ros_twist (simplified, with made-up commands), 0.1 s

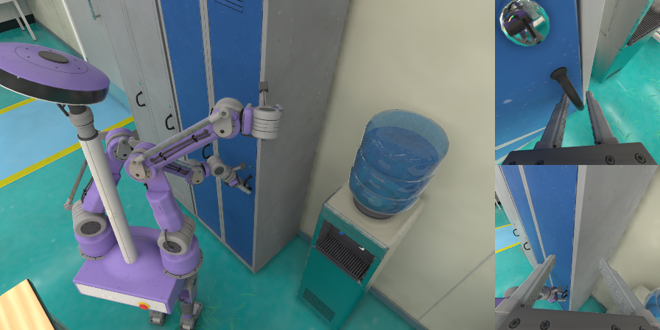R 242 -431 1447, 88 16 -45, 18 -98 0, 80. L 350 -359 885, 27 -50 -82, -89 -46 -1, 30. Camera -616 -554 2094, 67 14 -73, 21 -98 1

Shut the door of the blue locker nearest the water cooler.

right_twist: {linear: {x: 0.000, y: 0.000, z: 0.000}, angular: {x: 0.00, y: 0.00, z: 0.00}}
right_gripper: {position: 0.080}
left_twist: {linear: {x: 0.000, y: 0.000, z: 0.000}, angular: {x: 0.00, y: 0.00, z: 0.00}}
left_gripper: {position: 0.030}
